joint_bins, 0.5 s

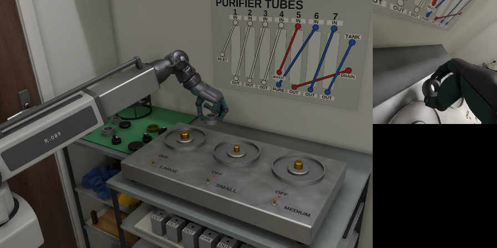R joints 17 101 177 -27 -76 47, 727 -282 151, -1 1 -100, 44 -90 -1, 44, tips 15 14 122, 24 72 123, 6 74 123, -8 28 65, -17 31 56. Torso joints 578. Base. Camera -281 -905 706, 73 53 -44, 56 -82 -7

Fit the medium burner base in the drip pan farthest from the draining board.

164 130 153 147 142 89 80 128 128 128 128 128 128 128 128 128 128 128 128 128 128 128 128 128 128 128
